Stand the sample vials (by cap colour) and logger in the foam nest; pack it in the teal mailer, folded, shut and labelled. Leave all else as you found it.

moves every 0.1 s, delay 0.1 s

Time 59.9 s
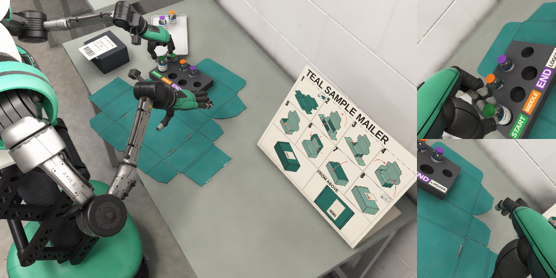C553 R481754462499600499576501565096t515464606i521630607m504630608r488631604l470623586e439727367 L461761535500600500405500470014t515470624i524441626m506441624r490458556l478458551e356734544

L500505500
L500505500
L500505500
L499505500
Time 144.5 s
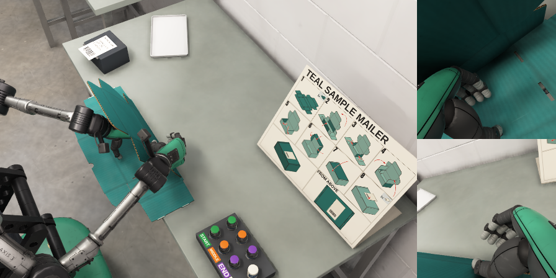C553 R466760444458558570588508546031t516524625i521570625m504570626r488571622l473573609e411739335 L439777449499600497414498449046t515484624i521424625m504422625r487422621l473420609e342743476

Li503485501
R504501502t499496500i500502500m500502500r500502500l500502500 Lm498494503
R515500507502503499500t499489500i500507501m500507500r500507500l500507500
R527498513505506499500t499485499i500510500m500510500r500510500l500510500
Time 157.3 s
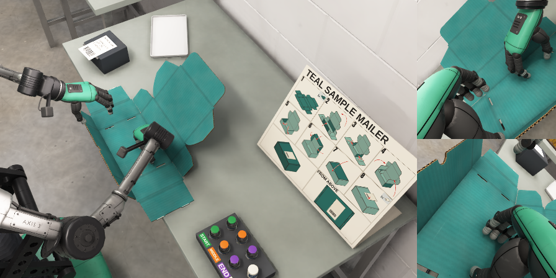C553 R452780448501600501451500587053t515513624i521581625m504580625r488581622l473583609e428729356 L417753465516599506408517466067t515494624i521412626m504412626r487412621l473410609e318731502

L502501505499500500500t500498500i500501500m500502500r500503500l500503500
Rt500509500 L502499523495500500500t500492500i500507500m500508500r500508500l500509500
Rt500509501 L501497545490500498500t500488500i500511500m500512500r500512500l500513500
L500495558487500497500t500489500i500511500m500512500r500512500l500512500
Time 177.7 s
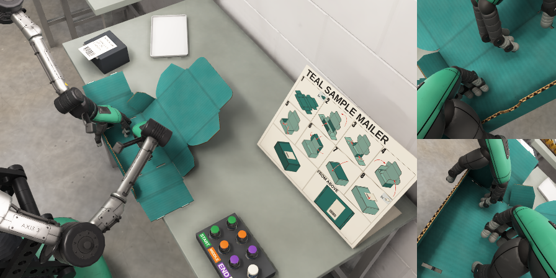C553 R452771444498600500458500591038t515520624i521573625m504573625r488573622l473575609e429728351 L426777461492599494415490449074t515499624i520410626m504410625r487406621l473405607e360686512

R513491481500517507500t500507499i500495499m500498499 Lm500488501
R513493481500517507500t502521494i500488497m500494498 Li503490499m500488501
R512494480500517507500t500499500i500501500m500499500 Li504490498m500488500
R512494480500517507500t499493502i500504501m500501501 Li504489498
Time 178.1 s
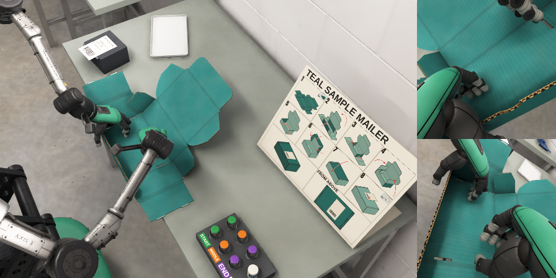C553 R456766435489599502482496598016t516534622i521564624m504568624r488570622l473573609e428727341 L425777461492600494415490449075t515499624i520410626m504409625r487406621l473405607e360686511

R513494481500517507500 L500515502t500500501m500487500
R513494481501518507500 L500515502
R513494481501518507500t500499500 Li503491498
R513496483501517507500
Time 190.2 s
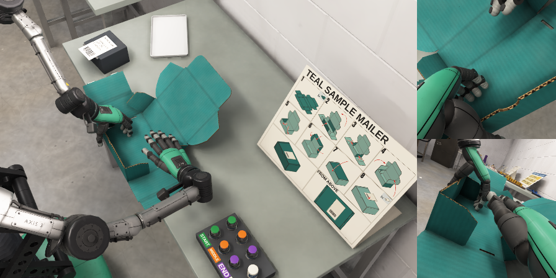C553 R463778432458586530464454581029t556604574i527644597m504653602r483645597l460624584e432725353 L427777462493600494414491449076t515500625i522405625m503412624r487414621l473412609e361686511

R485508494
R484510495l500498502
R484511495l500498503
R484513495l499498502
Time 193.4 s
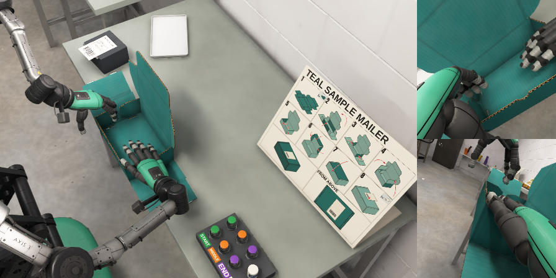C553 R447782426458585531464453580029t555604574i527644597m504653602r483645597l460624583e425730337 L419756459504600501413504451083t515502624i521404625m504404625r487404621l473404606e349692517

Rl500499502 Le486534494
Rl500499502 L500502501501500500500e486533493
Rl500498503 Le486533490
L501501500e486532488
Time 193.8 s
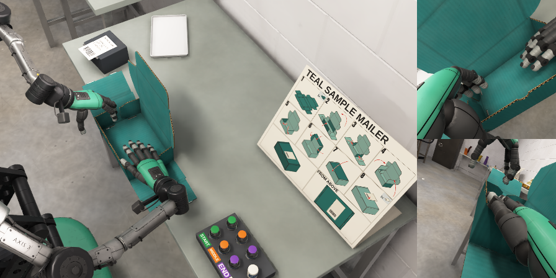C553 R447782426458585531464453580029t555604574i527644597m504653602r483645597l460624584e425730337 L419756459504600502413504450083t515502624i521404625m504404625r487404621l473404606e342706515

Le486532486
Rl500497503 Le486531484
Rl500497503 Le486531482
L501500499e487530479
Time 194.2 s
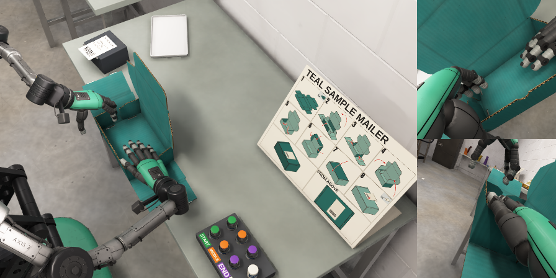C553 R447782426458585531464453580029t555604575i527644597m504653602r483645597l460622587e425729337 L419756459504600501413504450083t515502624i521404625m504404625r487404621l473404606e337720509

Rt499499503l500500499 Le487530476
L501500499501501499500e487529474
Rl499502497 Le487528471
Rt500498503l499503497 L498497505499500499500t500496500i500504500m500504500r500504500l500504502e485522476
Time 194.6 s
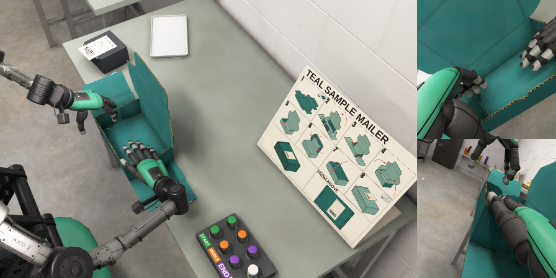C553 R447782426458585531464453580029t555604574i527644597m504653602r483645597l461620588e425729337 L419756459504600501413504451083t515502624i521404625m504404625r487404621l473404606e331732499

Rt499498503 L492485521494500497500t500490500i500510500m500510500r500510500l500509503e475505498
Rt500498503 L486474535491500495500t500488500i500512500m500512500r500512500l500511502e464489518
L483469542489501493500t500492500i500506500m500507500r500506500l500505501
Rt499498503 L484473541488501493500t500488500i500506500r500505500l500503500
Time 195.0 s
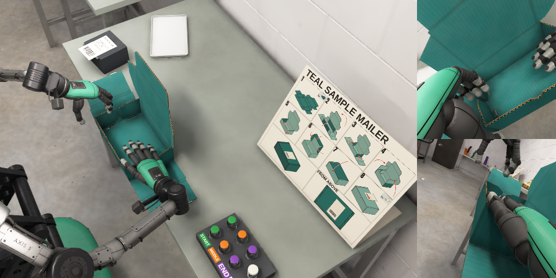C553 R447782426458585531464453580029t555604574i527644597m504653602r483645597l460624584e425730337 L416750466508599494413504450065t515493624i521413625m504413625r487413621l473413609e321735497

Rt499499503 L486482540487501493500t500499500i500503500m500503500l500502500
L489490540486501492500t500496500i500503500m500502500r500503500
Rl500499501 L490496540485501491500t501483497i500510499m500507499r500502500e454479501
Rt498498503 L491500540484501491500t500500499i500501500m500502500
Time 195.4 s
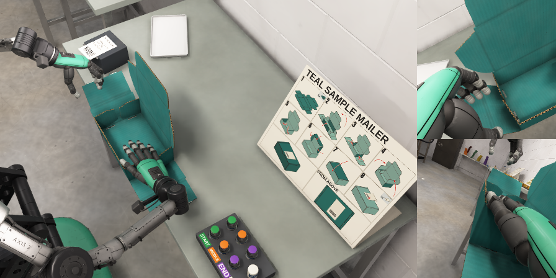C553 R447782426458585531464453580030t556604574i527644597m504653602r483645597l460624584e425729337 L410742483519595475413504451054t515487624i521418625m504417625r487418621l473417609e300724505

Rt500498503l500499501 L492503541484500492500t500505500
Rt499498503 L494506541485500492500
Rt498499503 L496516539484500493500
Rt498499503 L499528535484500494500
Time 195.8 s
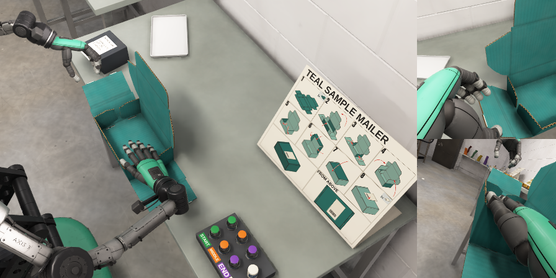C553 R447782426458585531464453581030t556603574i527644597m504653602r483645597l460623585e425730337 L406742500529584454413504451051t515485624i521420625m504420625r487419621l473417609e288719503

Rl500499501 L503536528486500495500
Rt498499503 L506540517488500496500
Rt497499503 L509540504491499497500
Rl500499501 L512534491493499497500
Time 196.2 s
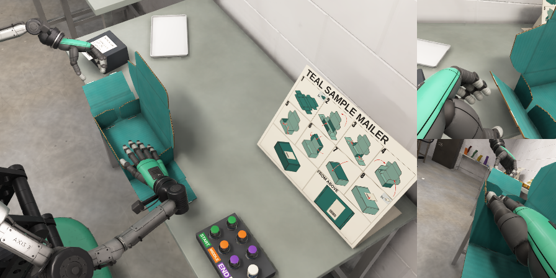C553 R447782426458585531464453581030t556604574i527644597m504653602r483645597l460622586e425730337 L407755511535569437413500451052t515486624i521420625m504420625r487419621l473417609e290726499

Rl499500500 L515520482494500496500
Rt497499503 L517504478494500497500
Rt497499503 L516490479499499500500
Rl500500501 L513482481504499502500
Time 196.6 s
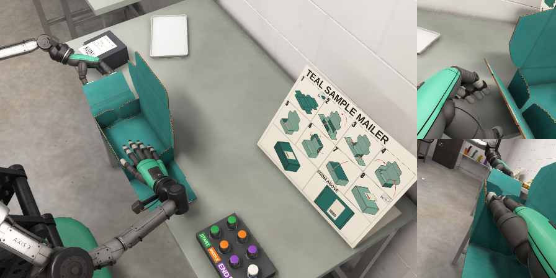C553 R447782426458585531464453581030t555604574i527644597m504653602r483645597l460622585e425730337 L413764504538560430413500451052t515486624i521420625m504420625r487419621l473417609e296733494

Rt497500503 L512480481507500504500
Rt496500503 L512481479508501505500
Rt495500502l500498503 L513483478510500506500
Rt497499502l501497503 L514486477511500506500
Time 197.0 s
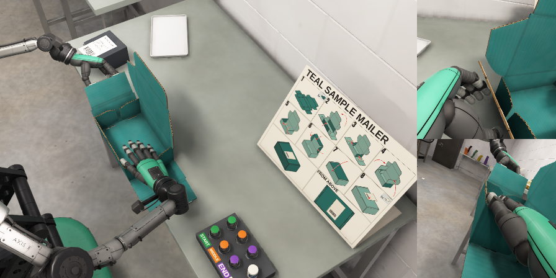C553 R447782426458585531464453580029t554604575i527644597m504653602r483645597l460623586e425729337 L418756496535568436413499451052t515486624i521419625m504420625r487419621l473417609e297731497

Rl500500499 L514486476511500506500
L512488479510500506500
Rl499502498 L507493488
Rt500499502 L503498497502500501500i500501500
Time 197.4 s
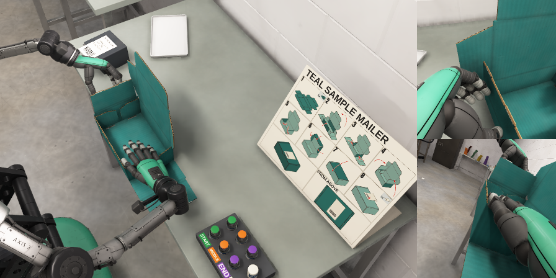C553 R447782426458585531464453580029t552605574i527644597m504653602r483645597l460622586e425730337 L423751487529580448413499451052t515486624i521419625m504420625r487419621l473417609e304731499

hold
hold
Li501500500
hold
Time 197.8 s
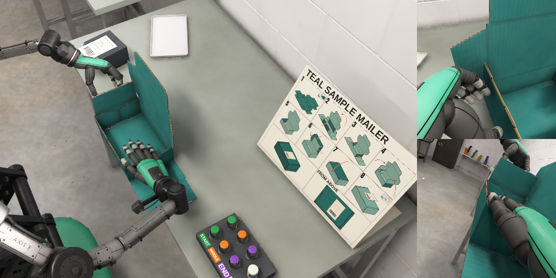C553 R447782426458585531464453580029t553604574i527644597m504653602r483645597l460623585e425730337 L423751486528582450413499451051t515486624i521420625m504420625r487419621l473417609e305731499

Rt498499502 L500499499
L499499498
Rt499499502
Rt500499502
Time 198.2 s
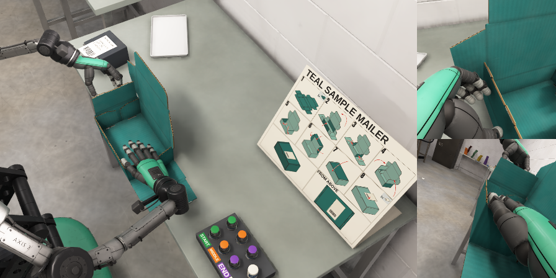C553 R447782426458585531464453580029t552604574i527644597m504653602r483645597l460623585e425730337 L423750485528582450413500451052t515486624i521420625m504420625r487419621l473417609e305731499

Rl499499500
hold
Rl499500499 L504500496503503501500i499500500
Rl500499500 L508500488508508504500
Rl500500499 L512499482511511506500
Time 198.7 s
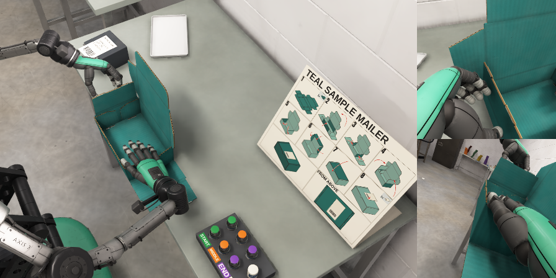C553 R447782426458585531464453581029t554604574i527644597m504653602r483645597l460623584e425730337 L423750485527582450412500452052t515486624i521420625m504420625r487419621l473417609e306731500

Rl500501499 L513499480512513506500
Rl500503498 L512501481512514504500
L509504484512514503500i501501500
Rt499499503l500499501 L506506488511514501500i502500500
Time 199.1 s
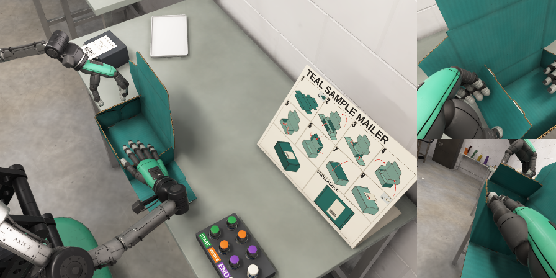C553 R447782426458585531464453581029t554604574i527644597m504653602r483645597l460625583e425730337 L428750477513592462405500468052t515486624i520420625m504420625r487419621l473417609e317731502

Rl500498503 L505507490510515500500
Rt498499503l500497504 L505508492510516499500
Rt496499503l500497504 L504508493510516499500i501500501
Rt495500502l500497503 L502508496509516500500
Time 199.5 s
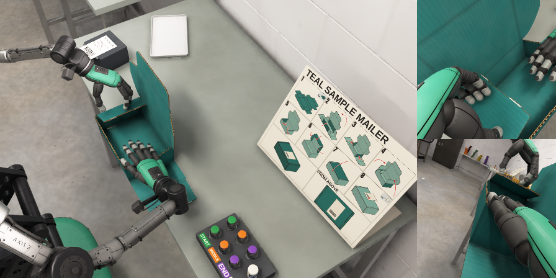C553 R447782426458585531464453580029t554604574i527644597m504653602r483645597l460624584e425730337 L429753473506597476401504490051t515486624i521420625m504420625r487419621l473417609e322730503

Rt497499502l500497503 L500506499507516501500
Rt499499502l499498501 L498505501506517501500
Rl499500499 L497504502506518501500i500501500
Rt502498502 L496504503505517501500
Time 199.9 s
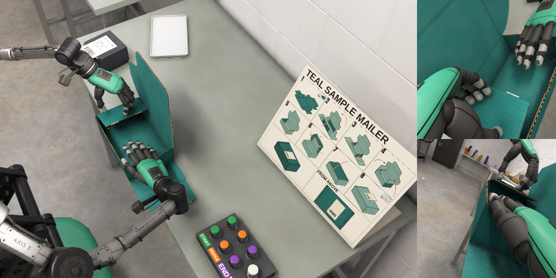C553 R447782426458585531464453580029t552604574i527644597m504653602r483645597l461621588e425730337 L429756473501599486401504515052t515486624i522419626m504420625r487419621l473417609e325728505

Rt500499502l499501499 L496504503505517502500i499501499
L497505503506518502500
Rt500499503 L497504503506518501500
Rt499499503 L498503503505517500500
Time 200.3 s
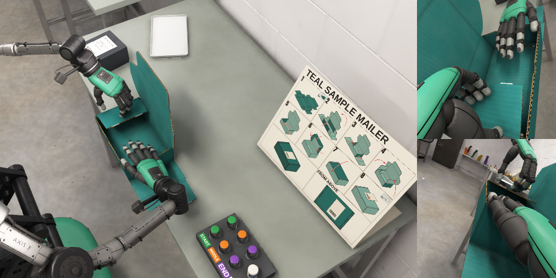C553 R447782426458585531464453581029t554604574i527644597m504653602r483645597l460622586e425730337 L427757474497600495409500541052t515486624i521419625m504420625r487419621l473417609e327725507

Rt498499502l501500500 L499504503504517500500i500501500
Rt495500502l501499501 L501503503504518500500
L503502504504518499500
Rt497500503 L504502504503517498500
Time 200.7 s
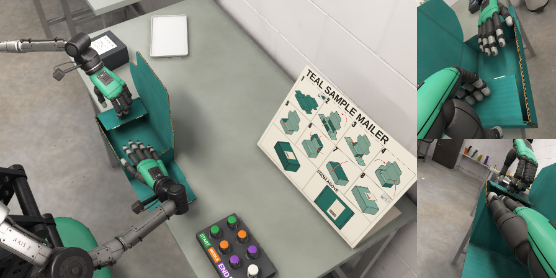C553 R447782426458585531464453581029t553604574i527644597m504653602r483645597l460622586e425730337 L427758475498600503422497563052t515486624i521419625m504420625r487419621l473417609e329723508

Rl500499501 L504503504502517497500
Rt496500502 L504503505500515496500i500502500
Rt499499502 L504503505498512494500
L503505504495509492500
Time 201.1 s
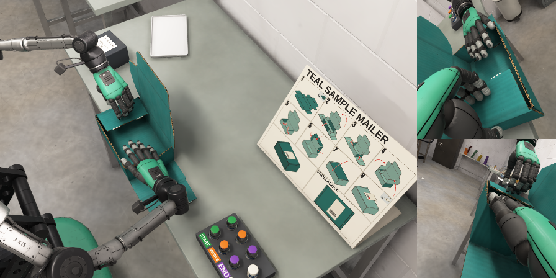C553 R447782426458585531464453581028t552605574i527644597m504653602r483645597l461621586e425730337 L428759477504600505440498580052t515486624i521419625m504420625r487419621l473417609e332722508

Rl499500501 L502507503491506490500
L501508503489503489500
Rt498499502l499501500 L500509503488501488500i500500501
Rl499501499 L500510503489500489500
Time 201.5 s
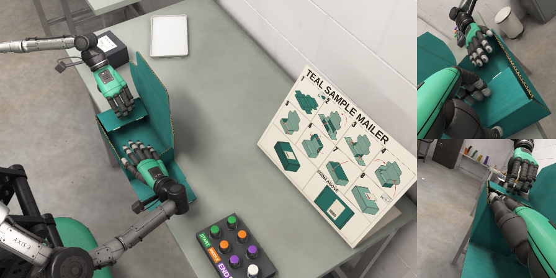C553 R447782426458585531464453580028t552605574i527644597m504653602r483645597l460622586e425730337 L430761477518598492450516585051t515486624i521421625m504420625r487419621l473417609e328725507

Rt497500502l499501499 L501510502492500490500
Rl500501499 L501509499500499493500
L501509497509498497500
Rt498499502 L501510496515498499500i500500499
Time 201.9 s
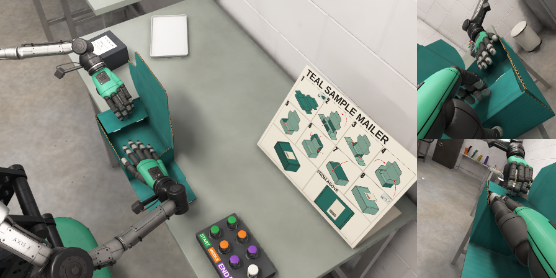C553 R447782426458585531463453580028t551605574i527644597m504653602r483645597l460624584e425730337 L430764478532593483453532582051t515486624i521420626m504420625r487419621l473417609e323729504

Rt499498502 L501512496518498498500
Rl499500500 L501511497514498498500
Rt498499503 L500507499507499499500
Rt500499503l499499501
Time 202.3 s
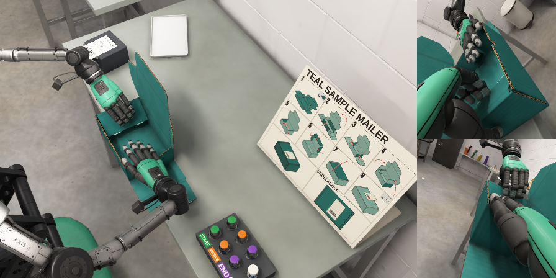C553 R447782426458585531464453580028t550605574i527644597m504653602r483645597l460624584e425730337 L430769477535594504451515586052t515486624i521420625m504420625r487419621l473417609e321728505

Rt499499503
Rt498500502 Li500500501
Rl500500499 L501502501498500500500
Rt498499502 L500507502493500497500
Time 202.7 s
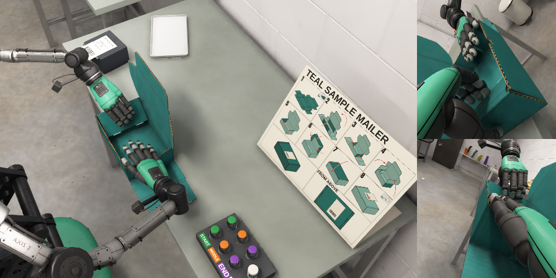C553 R447782426458585531464453580028t551605574i527644597m504653602r483645597l460624584e425730337 L430769477536593506451513586052t515486624i521419625m504420625r487419621l473417609e320728505

Rt500498503l500499500 L499511504488500494500
Rt500498503 L498513505485500493500
Rt498499503l500499501 L498513505485500494500i501502500
Rl500498502 L499512505487501495500
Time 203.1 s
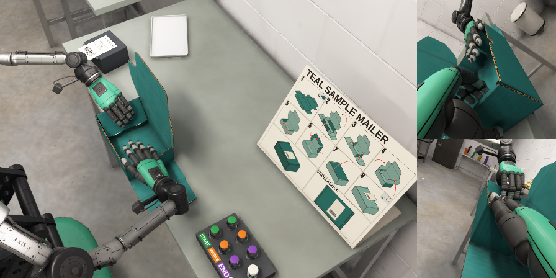C553 R447782426458585531464453581028t551605574i527644597m504653602r483645597l460623584e425730337 L430772477542590492453529583052t515486624i521418626m504419625r487419621l473417609e317730503

L500510504490501497500
Rt498499503l500499501 L500508504496501501500i500503499
L500507504503501506500
Rt499498503 L500506504508501510500t501503501
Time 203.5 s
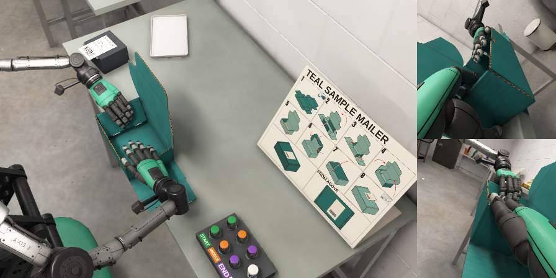C553 R447782426458585531464453581028t551605574i527644597m504653602r483645597l460621586e425730337 L429775478546587479455542579050t514484624i521418626m504419625r487419621l473417609e317733499

Rt500498503l500501500 L500505504510501512500t501506501i500503500
L500504505511501513500t502509501
Rt498499503l500500501 L500504505511501513500t502509501
Rl500501500 L500504505511501512500t502509501i500503500
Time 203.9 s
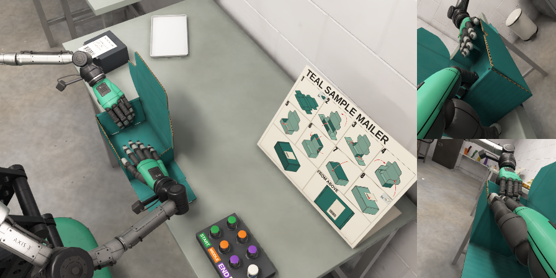C553 R447782426458585531464453581028t551605574i527644597m504653602r483645597l460622585e425730337 L429776480531595492451523584048t514483624i521419625m504419625r487419621l473417609e322729504

L500503504510501511500
Rl499501499 L500502503506500507500t501505500
Rt499499502l500499501 Lt500501500
Rl500498502 Lt499497499
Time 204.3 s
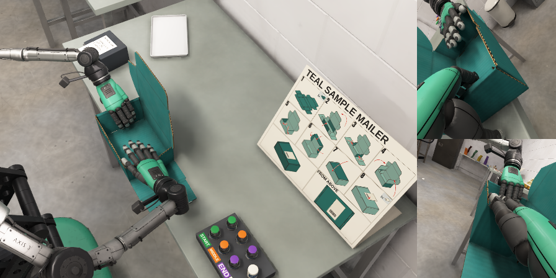C553 R447782426458585531464453580028t551605575i527644597m504653602r483645597l460624584e425730337 L428777481517598504450505587057t516491625i521419625m504419625r487419621l473417609e327727505

Lt499496499
Rt498499502l499501499 Lt499498500i500501500r500504500l500503500
Rl499501499 Lt500495500r500505500l500505500
Rl499501498 Lt500495500i500501500r500505500
Rt498500502l500498501 Lt500495500i500501500r501500500l500504500
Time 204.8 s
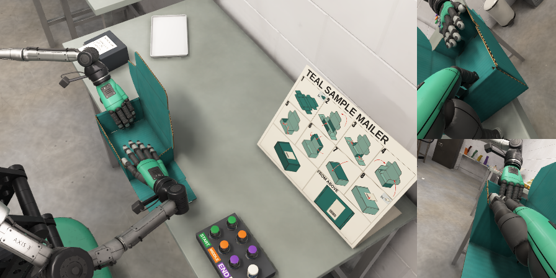C553 R447782426458585531464453581028t550605574i527644597m504653602r483645597l460624584e425730337 L428777481517598505450504587053t515487624i521419625m504419625r487422622l473420609e327727505

Rl500499500 Lt500496500r500499500l500504500
Lt500496500l500505500
Rt499498503l500501499 Lt500496500i500501500l500505500
Rt500498503 Lt500497500l500505500
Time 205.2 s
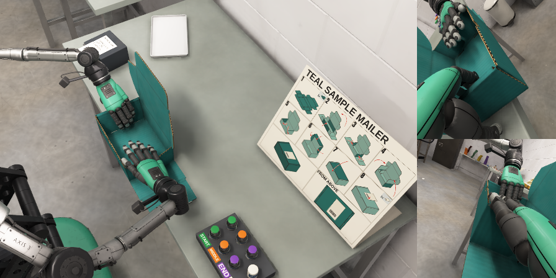C553 R447782426458585531464453581028t551606574i527644597m504653602r483645597l460623585e425730337 L428777481517598505450504587048t515481624i521418625m504419625r487421622l473425609e327727506

Lt500497500i500501500l500499500
Rt500498503 Lt500497500l500499500
Lt500497500
Rl499500500 Lt500497500
Rt499499503 Lt500497500i500501500
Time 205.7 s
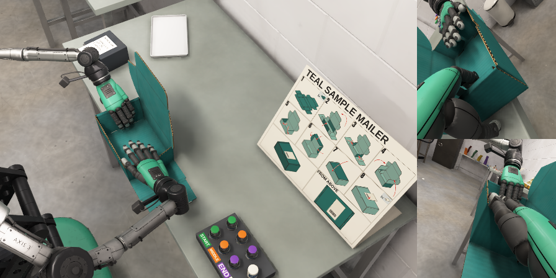C553 R447782426458585531464453581028t551605574i527644597m504653602r483645597l460623584e425730337 L428777482517598505450504587043t515476624i521418625m504419625r487421622l473426609e327727505

Lt500497500
Rl500499502 Lt500497500
hold
Rt499498503 Lt499497500
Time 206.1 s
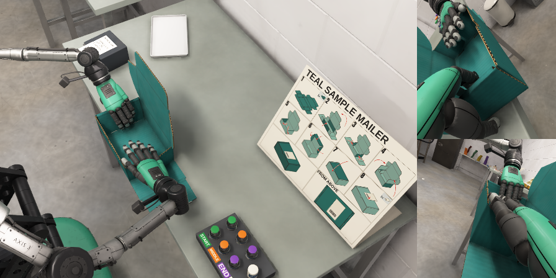C553 R447782426458585531464453581028t552605574i527644597m504653602r483645597l460623584e425730337 L428777482517598505450504587039t516472624i521418625m504419625r487421622l473426609e327727505

Rt500498503
Lt500497500
Lt500497500
Rt500498502
Lt500498500
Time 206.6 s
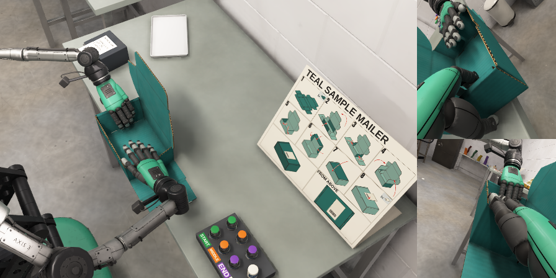C553 R447782426458585531464453581028t552605575i527644597m504653602r483645597l460623585e425730337 L428777482517598505450504587035t515468624i521418625m504419625r487421622l473426609e327727505

Rt499499502l500500499 Lt500498500
Lt500498500
Rt500499502l500499500 Lt500498500
Rt499499502l500499501 Lt500498500
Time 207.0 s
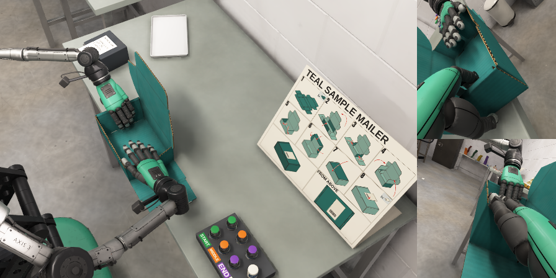C553 R447782426458585531464453581028t551605574i527644597m504653602r483645597l460623585e425730337 L428777482517598505450504587032t515466624i521418625m504419625r487421622l473426609e327727505

Lt500498500
Lt500498500
Rl500499501 Lt500498500
Lt500498500
Rl500499501 Lt500498500
Rl500500501 Lt500497500
Lt500492497i500506500m500503500r500501500l500496500
Lt502478490i499514499m500507499r500503500
